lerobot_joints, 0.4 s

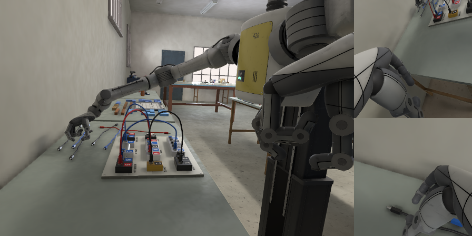R joints 51 51 -63 66 102 -30 11, 766 -308 68, -6 52 -85, 100 9 -1, 12, tips 16 31 122, 18 71 124, 7 47 80, -11 44 71. L joints 89 136 -120 112 -41 50 99, 315 535 303, 0 0 -100, -70 71 0, 12, tips 16 -31 122, 18 -71 123, 6 -47 80, -11 -44 71. Torso joints 861. Base. Camera 499 763 400, -17 -97 -20, -99 16 5
{"right_j1.pos": 50.6, "right_j2.pos": 50.9, "right_j3.pos": -62.7, "right_j4.pos": 65.8, "right_j5.pos": 102.1, "right_j6.pos": -29.5, "right_j7.pos": 10.8, "right_grip.pos": 12, "right_thumb_x.pos": 16.4, "right_thumb_y.pos": 30.7, "right_thumb_z.pos": 122.1, "right_index_x.pos": 17.7, "right_index_y.pos": 71.1, "right_index_z.pos": 123.8, "right_middle_x.pos": 7.0, "right_middle_y.pos": 47.0, "right_middle_z.pos": 80.3, "right_ring_x.pos": -10.9, "right_ring_y.pos": 43.5, "right_ring_z.pos": 71.5, "left_j1.pos": 88.7, "left_j2.pos": 135.6, "left_j3.pos": -119.6, "left_j4.pos": 112.0, "left_j5.pos": -41.4, "left_j6.pos": 50.0, "left_j7.pos": 98.8, "left_grip.pos": 12, "left_thumb_x.pos": 16.4, "left_thumb_y.pos": -30.6, "left_thumb_z.pos": 121.7, "left_index_x.pos": 18.1, "left_index_y.pos": -70.9, "left_index_z.pos": 123.4, "left_middle_x.pos": 6.3, "left_middle_y.pos": -46.7, "left_middle_z.pos": 79.6, "left_ring_x.pos": -10.8, "left_ring_y.pos": -43.6, "left_ring_z.pos": 71.2, "t1.pos": 861.2, "forward.pos": 0.0, "left.pos": 0.0, "turn_left.pos": 0.0}

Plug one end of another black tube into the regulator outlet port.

{"right_j1.pos": 48.2, "right_j2.pos": 41.3, "right_j3.pos": -54.4, "right_j4.pos": 52.1, "right_j5.pos": 108.1, "right_j6.pos": -30.7, "right_j7.pos": 0.8, "right_grip.pos": 12, "right_thumb_x.pos": 16.3, "right_thumb_y.pos": 30.9, "right_thumb_z.pos": 122.1, "right_index_x.pos": 17.4, "right_index_y.pos": 71.3, "right_index_z.pos": 123.5, "right_middle_x.pos": 6.9, "right_middle_y.pos": 47.0, "right_middle_z.pos": 79.6, "right_ring_x.pos": -10.9, "right_ring_y.pos": 43.5, "right_ring_z.pos": 71.6, "left_j1.pos": 88.7, "left_j2.pos": 135.7, "left_j3.pos": -119.6, "left_j4.pos": 112.0, "left_j5.pos": -41.3, "left_j6.pos": 50.0, "left_j7.pos": 98.7, "left_grip.pos": 12, "left_thumb_x.pos": 16.9, "left_thumb_y.pos": -30.7, "left_thumb_z.pos": 121.8, "left_index_x.pos": 17.9, "left_index_y.pos": -70.9, "left_index_z.pos": 123.3, "left_middle_x.pos": 6.7, "left_middle_y.pos": -46.5, "left_middle_z.pos": 79.7, "left_ring_x.pos": -10.8, "left_ring_y.pos": -43.4, "left_ring_z.pos": 70.8, "t1.pos": 861.3, "forward.pos": 0.0, "left.pos": 0.0, "turn_left.pos": 0.0}
